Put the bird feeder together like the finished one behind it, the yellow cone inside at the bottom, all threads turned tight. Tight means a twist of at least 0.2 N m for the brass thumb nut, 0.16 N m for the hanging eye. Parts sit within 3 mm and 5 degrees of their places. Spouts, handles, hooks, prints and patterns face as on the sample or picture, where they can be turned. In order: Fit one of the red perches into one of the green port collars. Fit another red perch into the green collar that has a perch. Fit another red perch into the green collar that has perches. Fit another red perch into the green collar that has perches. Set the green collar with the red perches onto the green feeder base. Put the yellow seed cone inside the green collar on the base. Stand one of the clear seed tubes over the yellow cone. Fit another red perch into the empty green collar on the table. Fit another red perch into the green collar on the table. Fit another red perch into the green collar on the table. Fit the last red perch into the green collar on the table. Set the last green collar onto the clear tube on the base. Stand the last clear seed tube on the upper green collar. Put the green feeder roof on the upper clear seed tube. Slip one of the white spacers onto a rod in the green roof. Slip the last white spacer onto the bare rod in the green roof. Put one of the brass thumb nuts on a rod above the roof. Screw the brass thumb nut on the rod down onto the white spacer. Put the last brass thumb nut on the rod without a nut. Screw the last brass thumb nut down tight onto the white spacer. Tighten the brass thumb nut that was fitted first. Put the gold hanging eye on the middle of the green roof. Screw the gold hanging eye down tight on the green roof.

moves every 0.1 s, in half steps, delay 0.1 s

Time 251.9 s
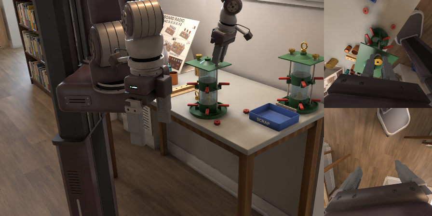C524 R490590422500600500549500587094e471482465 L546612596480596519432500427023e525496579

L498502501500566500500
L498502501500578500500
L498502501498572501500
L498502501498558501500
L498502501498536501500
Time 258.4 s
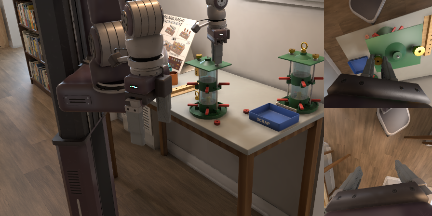C524 R490590422500600500549500587094e471482465 L546612596500600499487501599023e517492585

L499500498500542500500
L499500498500566500500
L499500498500594500500
L499500498500608500500
L499500498500606500500
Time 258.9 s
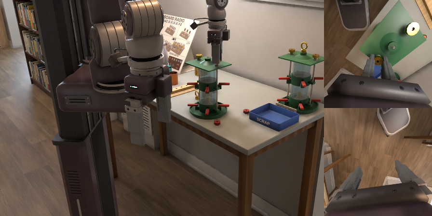C524 R490590422500600500549500587094e471482465 L546612596500600499548501588023e517492585

L499500498500580500500
L499500498500552500500
L499500498500540500500
L499500498500536500500
L499500498500536500500
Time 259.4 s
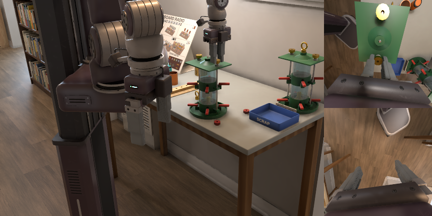C524 R490590422500600500549500587094e471482465 L546612596499600499589501545023e517492585

L499500498500542500500
L499500498500566500500
L499500498500594500500
L499500498500608500500
L499500498500608500500
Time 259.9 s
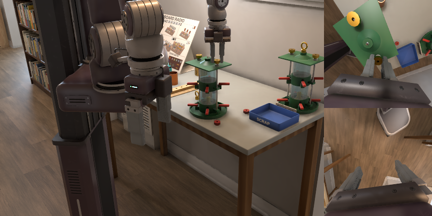C524 R490590422500600500549500587094e471482465 L546612596499600500600501495023e517492584

L497500499500600500500
L497500499500584500500
L497500499500550500500
L497500499500518500500
hold
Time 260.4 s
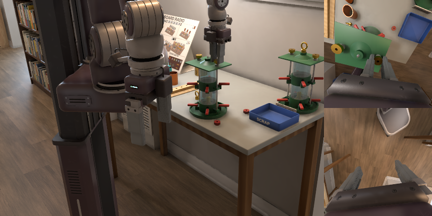C524 R490590422500600500549500587094e471482465 L547612596499600500566500425023e517492584

hold
L497500499500500500512
hold
L499498498
hold
